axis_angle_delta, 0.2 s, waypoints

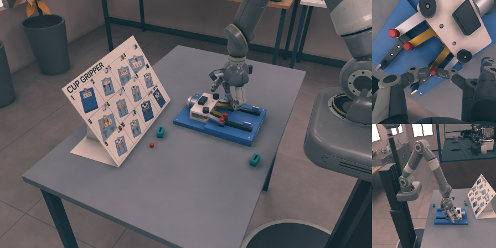R 447 -176 61, 0 0 -100, 69 -72 0, 11, tips 0 -20 158, 30 114 166, 0 14 160, -30 111 167. Base. Camera 183 821 750, 33 -72 -61, -91 -42 0

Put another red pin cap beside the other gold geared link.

position: 0.0 0.0 -0.2; rotation: -0.14 -0.99 0.01 0.1; gripper: 0.0; thumb: 0.0 0.2 -0.1; index: 0.0 0.0 0.0; middle: 0.0 -0.2 -0.1; ring: 0.0 0.0 0.0
base: 0.0 0.0 0.0
